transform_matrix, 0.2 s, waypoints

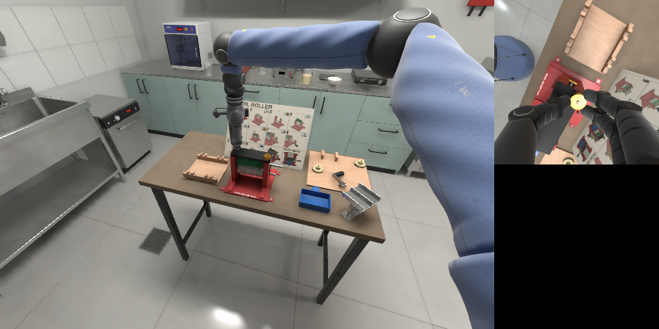R 844 70 192, 1 0 -100, 99 16 1, 17, tips 0 -21 176, 15 20 178, -15 18 178. Base. Head 2 39. Camera 144 0 650, 77 3 -63, 4 -100 0
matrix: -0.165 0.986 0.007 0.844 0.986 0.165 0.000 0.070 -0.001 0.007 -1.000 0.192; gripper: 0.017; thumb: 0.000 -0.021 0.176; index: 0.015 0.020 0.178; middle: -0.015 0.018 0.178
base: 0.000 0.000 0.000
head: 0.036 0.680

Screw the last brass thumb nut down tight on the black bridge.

matrix: -0.216 0.976 0.006 0.845 0.976 0.216 0.001 0.070 0.000 0.006 -1.000 0.191; gripper: 0.020; thumb: 0.000 -0.023 0.176; index: 0.015 0.022 0.178; middle: -0.015 0.020 0.178
